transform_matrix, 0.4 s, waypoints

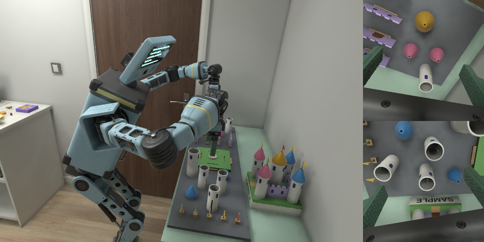R 480 -291 1111, -1 1 -100, 1 100 1, 110. L 579 285 1114, 0 1 -100, 1 100 1, 110. Base. Camera 304 -1100 1570, 6 92 -40, 100 -4 5
right matrix: -1.000 0.013 -0.008 0.480 0.013 1.000 0.009 -0.291 0.009 0.008 -1.000 1.111; gripper: 0.110
left matrix: -1.000 0.011 -0.001 0.579 0.011 1.000 0.006 0.285 0.001 0.006 -1.000 1.114; gripper: 0.110
base: 0.000 0.000 0.000

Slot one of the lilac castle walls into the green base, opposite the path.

right matrix: -1.000 0.012 -0.008 0.479 0.012 1.000 0.008 -0.291 0.008 0.008 -1.000 1.112
left matrix: -1.000 0.011 0.000 0.578 0.011 1.000 0.005 0.286 0.000 0.005 -1.000 1.115
base: 0.067 -0.031 -0.022
